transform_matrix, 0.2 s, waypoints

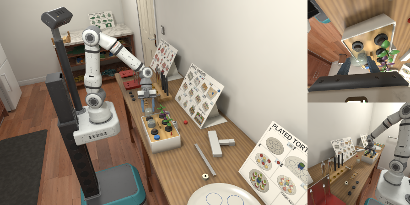R 348 -225 152, -16 -48 -86, 95 -31 0, 50. Base. Camera 87 -1404 920, 21 83 -51, 95 -30 -10
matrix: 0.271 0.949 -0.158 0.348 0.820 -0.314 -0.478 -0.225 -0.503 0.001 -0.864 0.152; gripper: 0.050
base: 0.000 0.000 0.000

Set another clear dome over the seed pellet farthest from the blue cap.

matrix: 0.271 0.949 -0.158 0.347 0.820 -0.314 -0.478 -0.224 -0.503 0.000 -0.864 0.139; gripper: 0.045
